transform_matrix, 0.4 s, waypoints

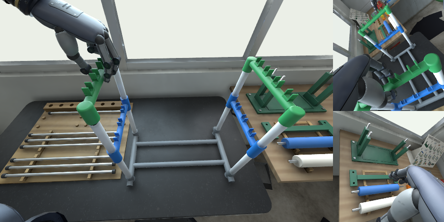R 381 -440 343, 0 0 -100, 88 -48 0, 96, tips 15 -12 123, 21 106 124, 4 106 125, -13 107 122, -28 104 102. L 377 180 430, 0 0 -100, -16 99 0, 14, tips 15 -32 124, 24 -61 126, 6 -61 125, -10 -43 56, -22 -42 51. Base. Head 6 49. Camera 128 7 609, 66 6 -75, 10 -100 0
right matrix: 0.481 0.876 -0.002 0.381 0.876 -0.481 0.002 -0.440 0.000 -0.003 -1.000 0.343; gripper: 0.096; thumb: 0.015 -0.012 0.123; index: 0.021 0.106 0.124; middle: 0.004 0.106 0.125; ring: -0.013 0.107 0.122; little: -0.028 0.104 0.102
left matrix: -0.986 -0.164 -0.003 0.377 -0.164 0.986 -0.003 0.180 0.003 -0.002 -1.000 0.430; gripper: 0.014; thumb: 0.015 -0.032 0.124; index: 0.024 -0.061 0.126; middle: 0.006 -0.061 0.125; ring: -0.010 -0.043 0.056; little: -0.022 -0.042 0.051
base: 0.000 0.000 0.000
head: 0.098 0.851

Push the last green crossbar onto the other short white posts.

right matrix: 0.474 0.881 -0.001 0.381 0.881 -0.474 0.003 -0.440 0.002 -0.003 -1.000 0.343
left matrix: -0.990 -0.144 -0.010 0.377 -0.144 0.989 -0.024 0.181 0.013 -0.022 -1.000 0.424; gripper: 0.000; thumb: 0.016 -0.047 0.120; index: 0.023 -0.053 0.123; middle: 0.006 -0.056 0.123; ring: -0.010 -0.041 0.057; little: -0.021 -0.041 0.051
head: 0.100 0.850
